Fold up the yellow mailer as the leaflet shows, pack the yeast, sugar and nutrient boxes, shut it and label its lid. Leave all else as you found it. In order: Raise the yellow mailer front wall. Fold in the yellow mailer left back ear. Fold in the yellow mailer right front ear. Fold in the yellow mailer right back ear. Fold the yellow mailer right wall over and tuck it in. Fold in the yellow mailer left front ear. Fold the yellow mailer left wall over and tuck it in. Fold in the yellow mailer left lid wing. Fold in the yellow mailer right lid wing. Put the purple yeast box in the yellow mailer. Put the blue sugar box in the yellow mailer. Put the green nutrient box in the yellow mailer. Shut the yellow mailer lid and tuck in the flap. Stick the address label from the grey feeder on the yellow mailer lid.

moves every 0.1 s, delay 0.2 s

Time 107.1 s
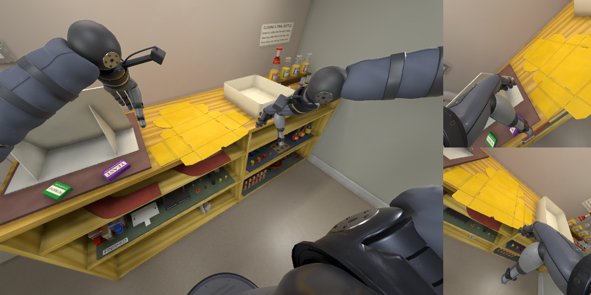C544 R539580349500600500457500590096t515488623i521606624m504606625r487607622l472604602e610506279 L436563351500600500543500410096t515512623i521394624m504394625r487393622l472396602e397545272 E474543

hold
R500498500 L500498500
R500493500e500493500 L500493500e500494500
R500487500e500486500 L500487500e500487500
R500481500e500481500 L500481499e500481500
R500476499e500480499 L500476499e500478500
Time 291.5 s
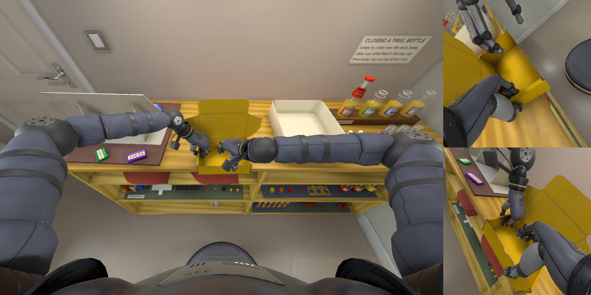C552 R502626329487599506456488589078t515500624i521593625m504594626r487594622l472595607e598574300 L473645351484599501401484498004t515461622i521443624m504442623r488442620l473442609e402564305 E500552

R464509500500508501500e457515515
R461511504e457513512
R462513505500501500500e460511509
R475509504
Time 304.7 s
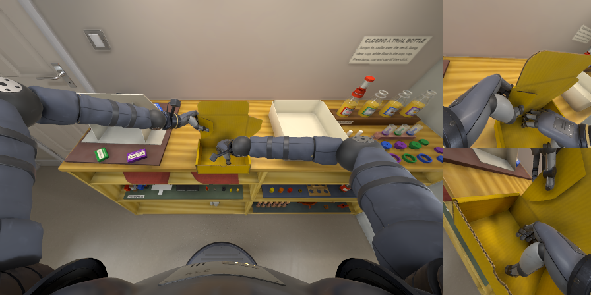C552 R502651351500600500456500590072t514504625i521592626m504590625r487594621l472595607e587580304 L484619370578562488488495401003t515468623i521450624m504450624r488447620l472450610e402541305 E500552

L500501499t500501499i499496500m499497500r500497500l499496500
L499501499t500502500i499496500m500496500r500496500l500495500
L498501499t500504500i499492500m500492500r500492500l500493500
L497501499501500500500t501514501i500481500m500480501r500487501l500479500
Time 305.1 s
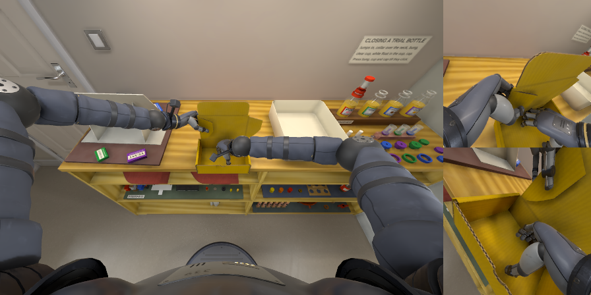C552 R502651351500600500456500590072t514504625i521592626m504591625r487594621l472595607e587580304 L483619369578562488488495401009t514470623i519446624m504446624r488445620l472446609e401542304 E500552

L497502499t501523501i501473500m500479501r500483502l499478501
L496502499t502523500i502480500m500484500
L496501500t502517499i502491500m500491500r500487500l501489499
L495501500t501509499r500492500
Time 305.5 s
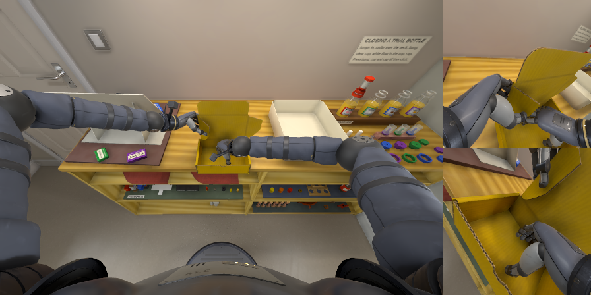C552 R502651351500600500456500590072t514504625i521592626m504590625r487594621l472595607e587580304 L482619367578562488488497401055t515492624i520420625m504424625r488427622l471423610e398543303 E500552

L494501499t503504500i501501501
L493501499501500500500t503500501
L493502500t500493501
L492502500t498491501
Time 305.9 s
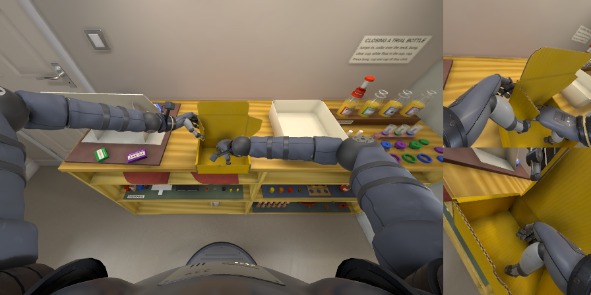C552 R502651351500600500456500590072t514504625i521592626m504591625r487594621l472595607e587580304 L479618367578562489488497401066t516500623i521419625m504420625r488420622l472417609e396542302 E500552

L492501501t498492501
L492502501501500500500t499495500
L492502501501499500500
L491502502500498500500
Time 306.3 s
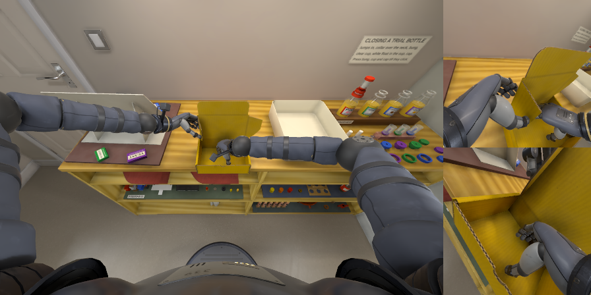C552 R502651351500600500456500590072t514504625i521592626m504591625r487594621l472595607e587580304 L476619366578562490488498401057t515492625i521420626m504420625r488419622l472417609e393542300 E500552

L491501503
L491502503500497500500t500498500
L491502504500496500500t500496500
L489502504499495500500
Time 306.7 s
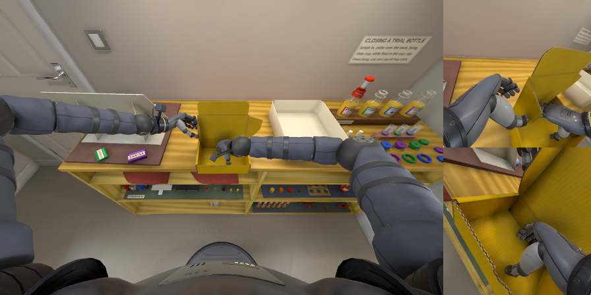C552 R502651351500600500456500590072t514504625i521592626m504591625r487594621l472595607e587580304 L472619366578562492491499400055t515490624i521420626m504420625r488419622l472417609e390543298 E500552

L489501505499495500500
L490501504500496500500
L494501504500497500500
hold
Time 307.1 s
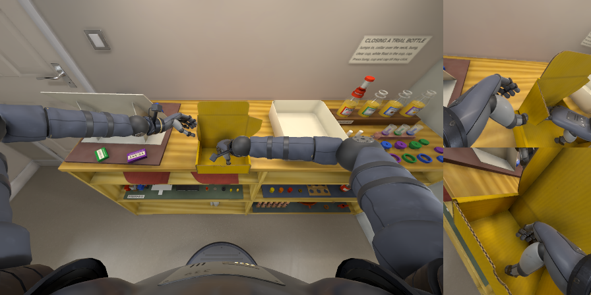C552 R502651351500600500456500590072t514504625i521592626m504591625r487594621l472595607e587580304 L467619367579562497498499400052t515487624i521420626m504420625r488419622l472417609e386546294 E500552

L500502502
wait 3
L501502502
hold
hold
